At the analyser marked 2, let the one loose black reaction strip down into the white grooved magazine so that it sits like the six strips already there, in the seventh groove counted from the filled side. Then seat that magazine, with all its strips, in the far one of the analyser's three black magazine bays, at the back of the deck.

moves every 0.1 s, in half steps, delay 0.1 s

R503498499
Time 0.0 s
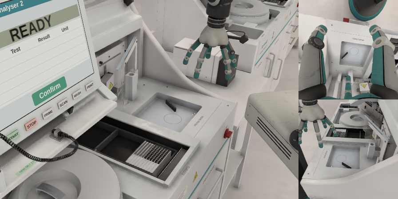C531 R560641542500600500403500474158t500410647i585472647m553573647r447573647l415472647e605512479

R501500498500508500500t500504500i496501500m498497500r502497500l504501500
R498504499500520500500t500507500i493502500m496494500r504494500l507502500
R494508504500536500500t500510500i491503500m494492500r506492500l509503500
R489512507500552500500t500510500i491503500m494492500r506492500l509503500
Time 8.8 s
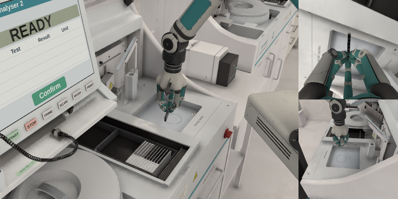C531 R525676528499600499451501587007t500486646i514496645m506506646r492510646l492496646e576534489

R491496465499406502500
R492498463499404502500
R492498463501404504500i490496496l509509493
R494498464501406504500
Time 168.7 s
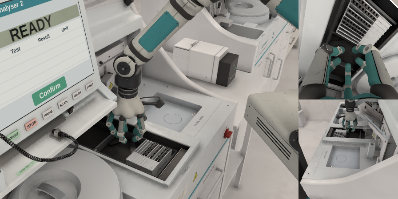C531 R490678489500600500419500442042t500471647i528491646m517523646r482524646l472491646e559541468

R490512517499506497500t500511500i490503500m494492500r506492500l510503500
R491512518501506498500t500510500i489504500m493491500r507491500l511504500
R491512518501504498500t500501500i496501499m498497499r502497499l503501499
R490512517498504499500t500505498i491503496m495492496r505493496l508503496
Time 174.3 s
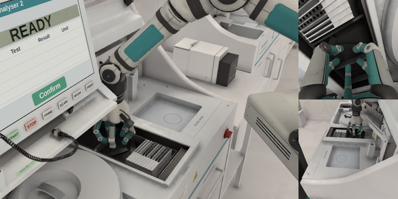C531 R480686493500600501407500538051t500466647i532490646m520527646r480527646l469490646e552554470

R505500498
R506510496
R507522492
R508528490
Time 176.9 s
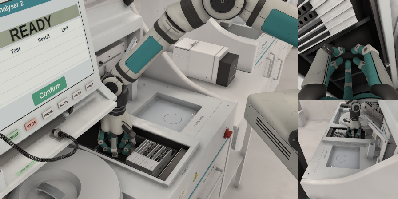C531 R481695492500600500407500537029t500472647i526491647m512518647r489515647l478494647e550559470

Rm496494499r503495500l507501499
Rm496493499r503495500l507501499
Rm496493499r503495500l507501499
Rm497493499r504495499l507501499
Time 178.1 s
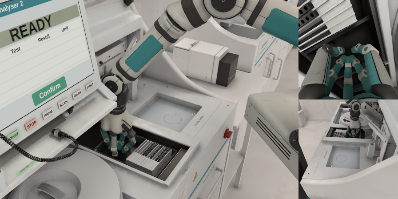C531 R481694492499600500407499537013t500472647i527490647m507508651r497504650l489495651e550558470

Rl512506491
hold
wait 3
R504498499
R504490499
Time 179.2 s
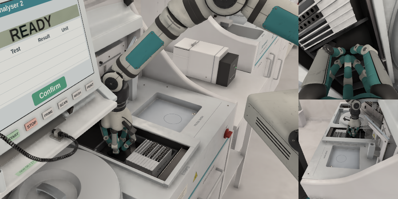C531 R481691492500600500407500537010t500474646i524489647m505509650r501497646l488496648e551555470

R504478499
hold
hold
hold
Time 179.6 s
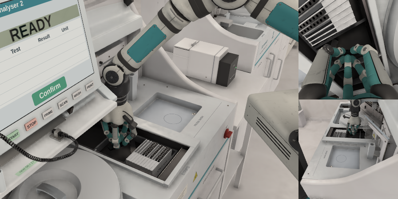C531 R482686492500600500407500537010t500474646i524489647m505509650r501497646l488496648e552552470

R507478505500506500500
R516460510500510500500
R529456519500516500500
R542464530500520500500
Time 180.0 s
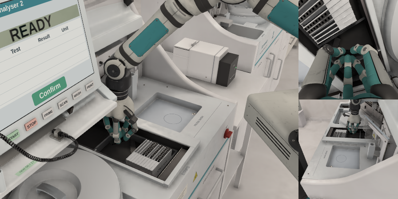C531 R484681494500600500409500542010t500474646i524489647m505509650r501497646l488496648e554549470

R552478544500524500500
R564492553500526500500
R569498557500528500500
R569498557500528500500
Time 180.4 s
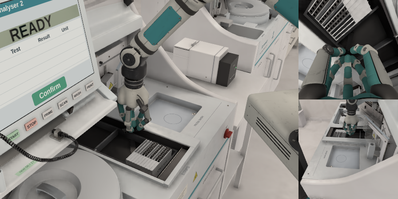C531 R496677504499600500419500559010t500474646i524489647m505509650r501497646l488496648e561542475

R569498557501528498500
R569498557501528498500
R569500557500526500500
R568498558500526500500
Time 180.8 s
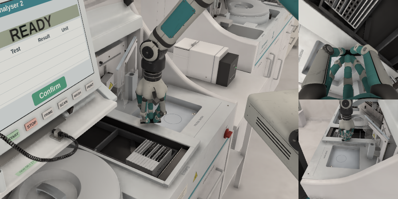C531 R511678518500600500434500575010t500474646i524489647m505509650r501497646l488496648e567538482

R566500560500526500500
R564504559501526498500
R561506562501526498500
R560508564500526500500
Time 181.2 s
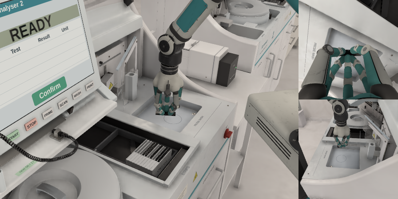C531 R525678531500600499450500587010t500474646i524489647m505509650r501497646l488496648e574536489

R559510566502526501500
R559510566503524499500
R559508566501524498500
R557506565500524500500
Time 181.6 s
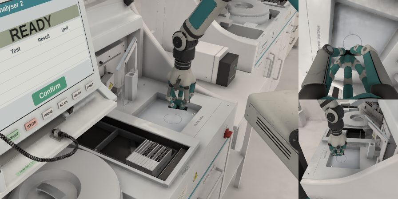C531 R538681546500600500468500595010t500474646i524489647m505509650r501497646l488496648e580538498

R557508561500524500500
R554508557502524501500
R543506545502518501500
R530502530501512498500
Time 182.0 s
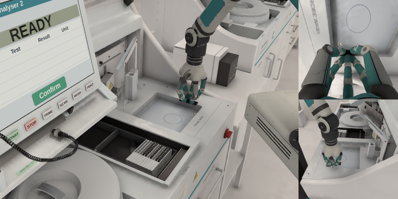C531 R549683560499600500486500599010t500474646i524489647m505509650r501497646l488496648e586541506

R514500514
hold
R503498499502500501500
hold
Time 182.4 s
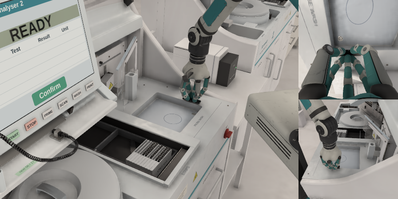C531 R552684563500600500490500599010t500474646i524489647m505509650r501497646l488496648e588543508

hold
R499500497
R497504497
R499506497
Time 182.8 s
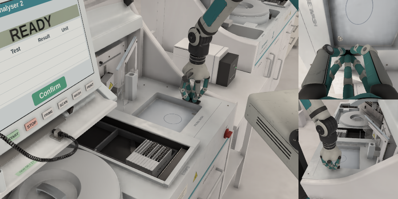C531 R552684563500600500490500599010t500474646i524489647m505509650r501497646l488496648e588543508

R501506498i492506496
Rt500502498i496504497m497495494r498505501l505502495
R503500499t500496500i504502499m508509497r487520503l490497498
Rt500491501i509500500m515519498r480530501l480494499
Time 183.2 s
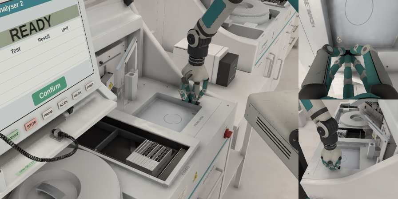C531 R551685563500600500490500599010t500474646i524489646m506510650r500498646l487496648e587544508

Rt500491501i510499501m514517498r480529501l481493499
Ri507498501l486495500
hold
Ri501500500
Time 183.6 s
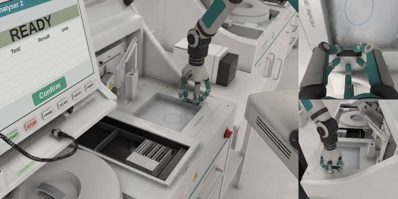C531 R551685563500600500490500599051t500465646i533489647m519526647r481526647l468490646e587544508

hold
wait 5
R503496499
R503486499
R501478496
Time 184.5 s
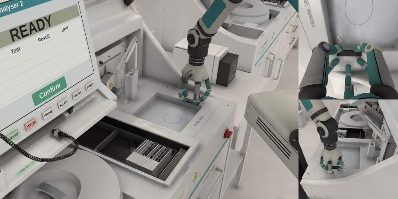C531 R551685563500600500490500599054t500465646i533489647m520528647r480528647l467489647e587544508

R495476485
R488478474499498502500
R487484472500490500500
R488488479500478500500
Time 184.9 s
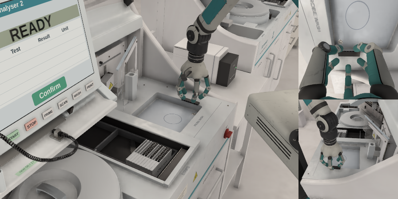C531 R549680559500600500488500599054t500465646i533489647m520528647r480528647l467489647e587540506

R496494488500456500500
R502498494500434500500
R501498498499420502500
R499496497499410502500
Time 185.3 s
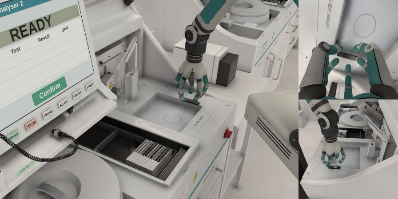C531 R548680557500600500450500587054t500465646i533489647m520528647r480528647l467489647e587539504

R501496498500406500500
R501498498500406500500
R501498498502406501500
R501498498502406501500
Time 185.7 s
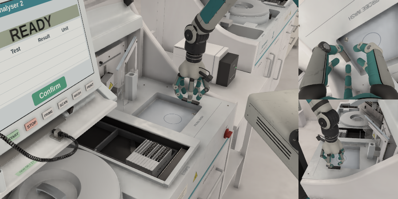C531 R547679557500600500405500532054t500465646i533489647m520528647r480528647l467489647e587539504

R501496498500406500500
R501496498500406500500
R501498498500408500500
R501498498500410500500
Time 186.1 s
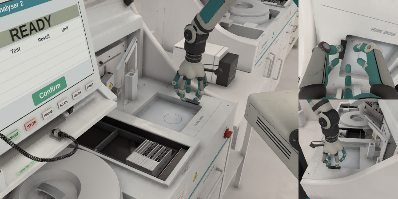C531 R547679557500600500408500461054t500465646i533489647m520528647r480528647l467489647e586539504

R501498498502422501500
R501498498502436501500
R501496498500454500500
R501496498499472502500
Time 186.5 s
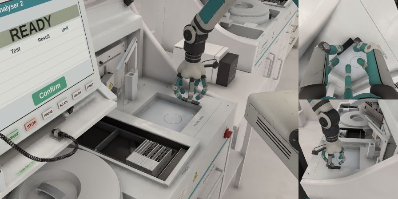C531 R546679557500600500442500418054t500465646i533489647m520528647r480528647l467489647e586539503

R503498499499486502500
hold
hold
hold
R506502502511500493500
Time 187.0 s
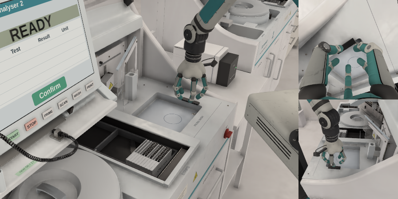C531 R546679557499600499450499413054t500465646i533489647m520528647r480528647l467489647e586539504

R510508508519500488500
R511510510524502485500
R512510513527502484500
R511510510529500483500
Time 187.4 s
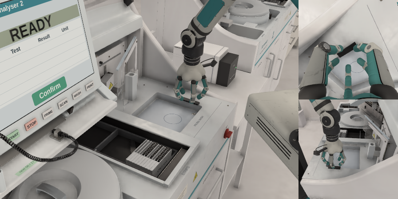C531 R548681559507599512450513414054t500465646i533489647m521528647r480528647l467489647e584539502

R510510508529500483500
R505508504529500485500
R501506498529500485500
R500506494529500483500
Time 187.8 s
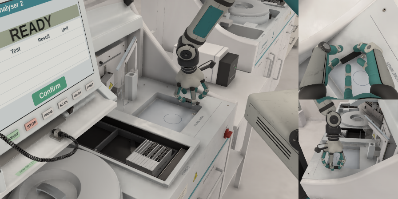C531 R550683562519593532453537420054t500465646i533489647m521528647r480528647l467489647e578541499

R499504491529500483500
R498504493529500485500
R498506493527500484500
R498504495524500487500
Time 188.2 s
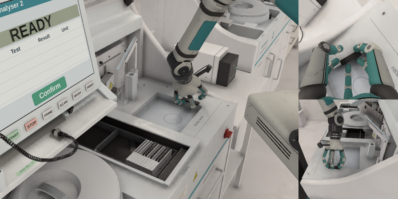C531 R549685561530581551460559430054t500465646i533489647m521528647r480528647l467489647e571546495

R499504496519500490500
R503508497510500495500
R503510497
R504506499
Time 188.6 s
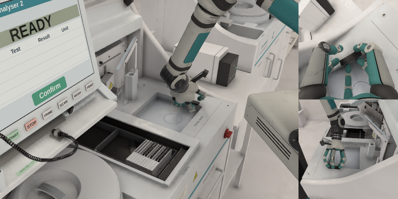C531 R549686561536571561465571439054t500465646i533489647m521528647r480528647l467489647e565551494

hold
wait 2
Rt500503500i497501500m497497500r502496500l503501500
Rt500505500i495502500m496496500r503495500l505502500
Rm497496500r503495500
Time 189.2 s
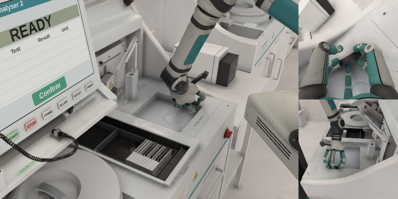C531 R549687561535571561465571439053t500466646i533489647m520527647r480528647l467489647e565552494

Rt500505500i495502500m497495500r504495500l505502500
Rt500504500i495501500m497495500r504495500l505501500
Rt500504500i495501500m497495500r504495500l505501500
Rt500504500i495501500m496495499r501499499l505501500
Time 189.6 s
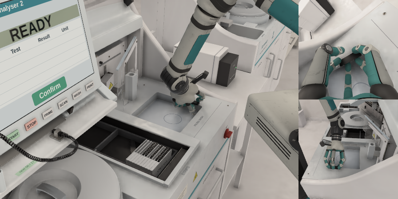C531 R549687561535571561465571439039t500472646i527491647m516522647r484522647l473491647e565552494

Rt500504500i495502500m500500499r500500499l505502500
Rt500504500i495502500l505502500
Rt500504500i495502500l505502500
R503498499t500504500i495502500l505502500
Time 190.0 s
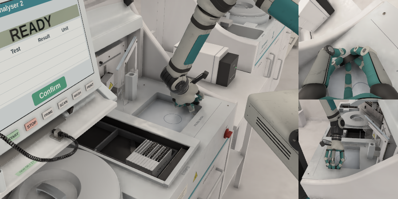C531 R549687561535571561464571439034t500477646i522493647m515521647r485521647l479493647e565552494

Rt500505500i494502499l505502499
Rt500505500i494502499l506502499
Rt500505500i494503499l506503499
Rt500505500i495503500l505503500
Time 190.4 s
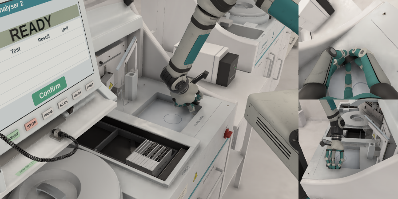C531 R549687561535571561464571439031t500482646i516494647m515522646r485522647l483494647e565552494

Rt500505500i495503500l505503500
Rt500505500i494503499l506503499
Rt500505500i493504499l507504499
Rt500506500i493504499l507504499
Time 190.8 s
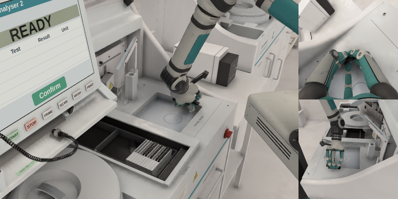C531 R549687561535570562465571439028t500488647i513494648m515522646r485522647l487494648e565552494

Rt500506499i491504501l509504501
Rt500504498i491504499m499499499r501498499l509504499
Rt500507496i489505493m496494498r504494498l510504493
hold
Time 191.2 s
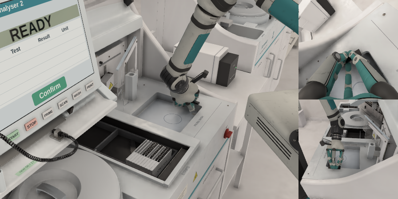C531 R549686561535570562465571439026t500489649i510495652m515521646r485522647l490495652e565552494

Rl509504492
Rl509505493
Rt500505497i491504494l508504494
Ri491504495l508504495
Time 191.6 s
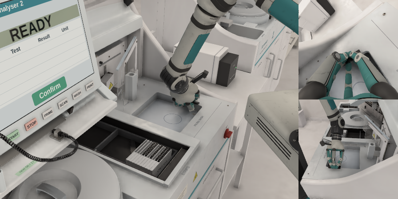C531 R549686561535570562465571439022t500491647i510496649m513520646r487520646l490496649e565552494

hold
Ri492504496
hold
Ri492504495l507504495
hold
Rt500504498i493505496l507504496
